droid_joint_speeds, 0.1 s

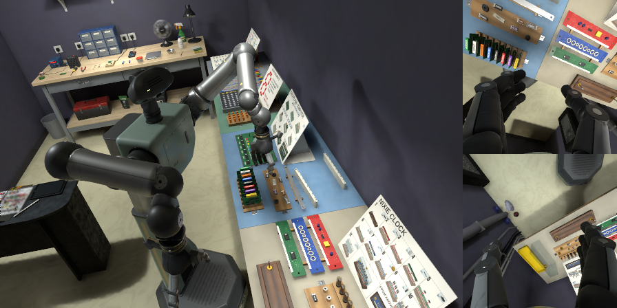R joints -6 139 1 94 -77 48 13, 429 -525 451, 0 0 -100, 0 100 0, 126, tips 0 -75 145, 23 74 147, 0 74 147, -23 74 147. L joints 133 25 -116 116 -67 32 -46, 456 102 336, 0 0 -100, 72 -70 0, 60, tips 0 46 145, 23 -32 147, 0 -32 147, -23 -32 147. Torso joints 804. Base. Camera 789 -895 1188, -35 73 -59, 93 34 -13

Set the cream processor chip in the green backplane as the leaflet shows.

[0.00, 0.00, 0.00, 0.00, 0.00, 0.00, 0.01, 0.00, 0.000, 0.000, 0.000, 0.000, 0.000, 0.000, 0.000, 0.000, 0.000, 0.000, 0.000, 0.000, -0.25, 0.40, -0.20, 0.31, 0.03, -0.48, 0.50, 0.68, 0.000, -0.027, 0.002, 0.000, 0.033, 0.001, 0.000, 0.033, 0.001, 0.000, 0.033, 0.000, 0.000, 0.000, 0.000, 0.00]
